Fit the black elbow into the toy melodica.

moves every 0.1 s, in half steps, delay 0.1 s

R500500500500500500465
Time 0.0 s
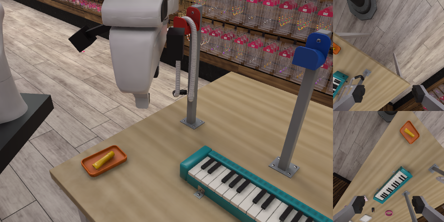C533 R491552349500600500511500599080e379493305 L472550469500600500511500599080e354476467

R496504505502494499500
R490508510504484495500
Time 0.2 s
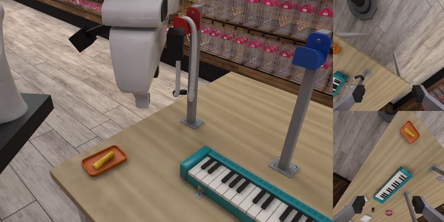C533 R491552349500600500511500599080e379493305 L472550469500600500511500599080e354476467

R484514519505472489500
R478518525505460487500
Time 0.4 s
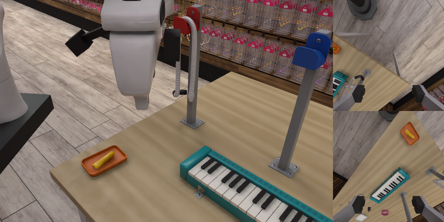C533 R489553351502600502503498600077e378492304 L472550469500600500511500599080e354476467

R476524531506452484500
R477526533506450481500
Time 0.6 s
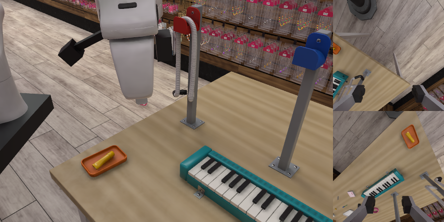C533 R487556354507600505485496599045e375490303 L472550469500600500511500599080e354476467

R478526535505450479500
R481526535504450478500
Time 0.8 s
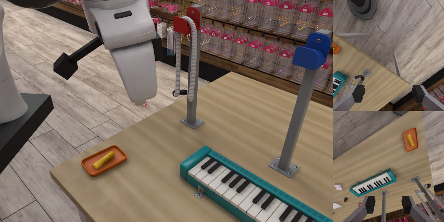C533 R484559358513599509466496594045e372487303 L472550469500600500511500599080e354476467

R485526537502450479500
R486526539501450477500
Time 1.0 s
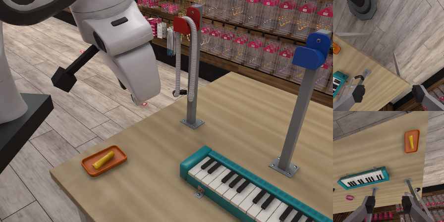C533 R482562362519597513448498585045e369486302 L472550469500600500511500599080e354476467

R490526541500452476500
R492526542499452474500
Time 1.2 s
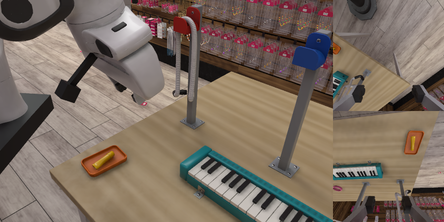C533 R481565366524595518432504573045e368485302 L472550469500600500511500599080e354476467

R497530541496452473500
R498528543495454472500
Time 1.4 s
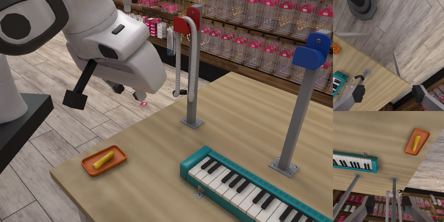C533 R480568371530593522420512559045e368486303 L472550469500600500511500599080e354476467

R500526546495456472500
R503528547494454470500
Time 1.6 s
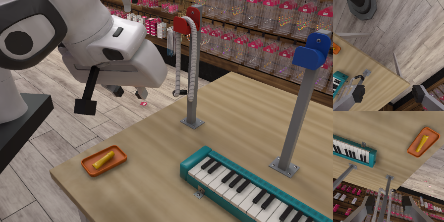C533 R480570376536590526413522544045e370486303 L472550469500600500511500599080e354476467

R507530546491456470500
R510528546490458468500
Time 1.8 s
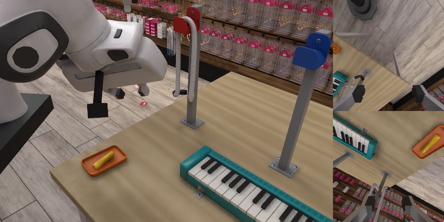C533 R481573381541586530410534527045e372488305 L472550469500600500511500599080e354476467

R514526551490458468500
R515528550489458466500
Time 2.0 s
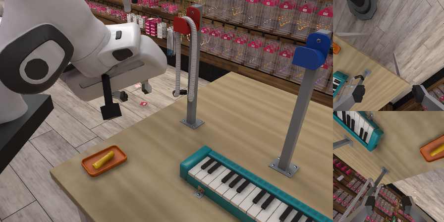C533 R482576386546582533412546510045e375490306 L472550469500600500511500599080e354476467

R518528551486460466500
R520528554485460464500
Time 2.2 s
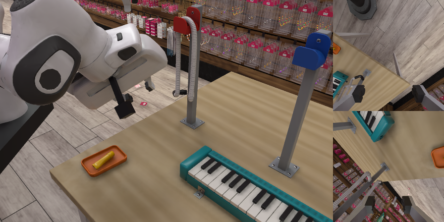C533 R484579392551578537418557493045e379494309 L472550469500600500511500599080e354476467

R524526556485462464500
R527528554484464463500
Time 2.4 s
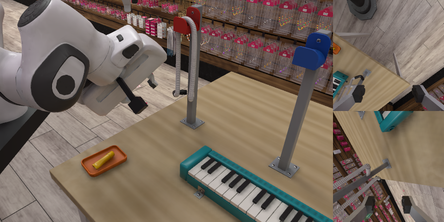C533 R486582398555573540429566477045e382498313 L472550469500600500511500599080e354476467

R530528557483466461500
R533528558481466462500
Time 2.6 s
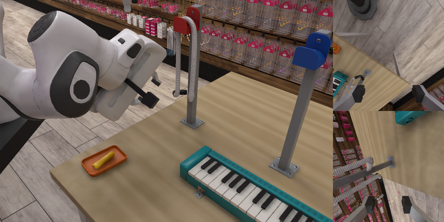C533 R489585404559568544443574463045e385503319 L472550469500600500511500599080e354476467

R534526557481468462500
R536524553482472464500
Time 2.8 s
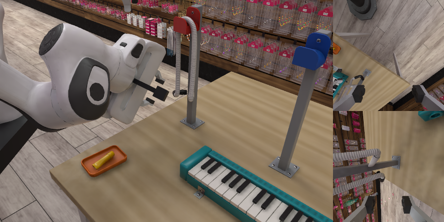C533 R493588410563562547460577451045e387510326 L472550469500600500511500599080e354476466

R529520548484478470500
R523512533489486476500
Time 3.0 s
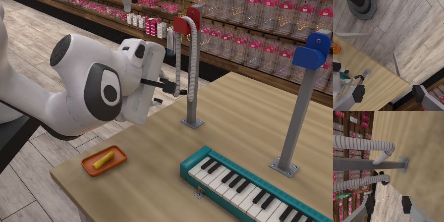C533 R496591416565558549475577442045e388518332 L472550469500600500511500599080e354476467

R512506518495492486500
R506502508499498496500
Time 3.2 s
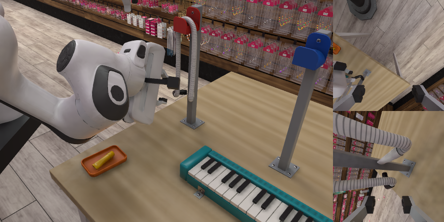C533 R498592419567555550484576437045e389524336 L472550469500600500511500599080e354476467

hold
R502500499
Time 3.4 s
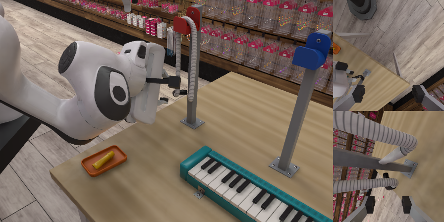C533 R498592420567554551485577437045e389526337 L472550469500600500511500599080e354476467

hold
hold
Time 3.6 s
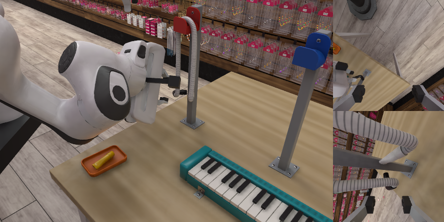C533 R498593420567554551485577438045e389526337 L472550469500600500511500599080e354476467

hold
R502500499
hold
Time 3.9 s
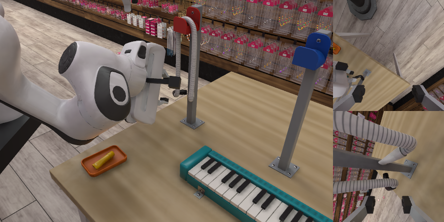C533 R498593420567554551485577438045e389526337 L472550469500600500511500599080e354476467

R502500499
hold
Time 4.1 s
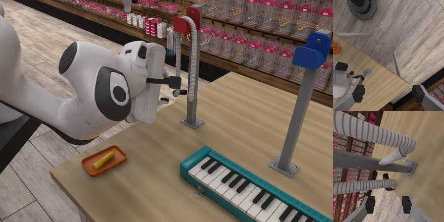C533 R499593420567554550485577438045e389526337 L472550469500600500511500599080e354476467

hold
R511510509
R524518517501500502500
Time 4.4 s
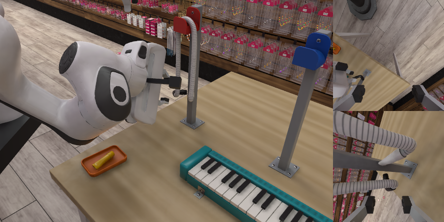C533 R499593420567554550485577438045e389526337 L472550469500600500511500599080e354476467

R527522518
R525514515
